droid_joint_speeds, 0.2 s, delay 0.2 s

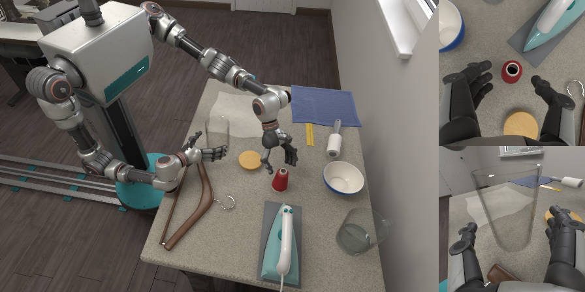R joints 3 4 -9 98 -103 68 -164, 494 8 85, 27 94 -20, 96 -27 0, 126, tips 0 -74 145, 23 71 146, 0 71 146, -23 71 146. L joints 62 4 -40 49 -138 66 -98, 797 5 119, 48 -32 -81, -55 -83 1, 69, tips 0 44 145, 23 -43 146, 0 -43 146, -23 -43 146. Torso joints 679. Camera 903 -618 944, -33 56 -76, 88 48 -3

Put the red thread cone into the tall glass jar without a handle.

[0.05, -0.09, -0.06, -0.10, -0.08, -0.06, -0.02, 0.25, 0.000, 0.015, 0.002, 0.000, -0.038, 0.001, 0.000, -0.038, 0.001, 0.000, -0.038, 0.001, 0.04, -0.10, 0.03, -0.28, 0.00, -0.15, -0.12, 0.71, 0.000, -0.030, 0.000, 0.000, 0.033, 0.000, 0.000, 0.033, 0.000, 0.000, 0.033, 0.000, 0.002]
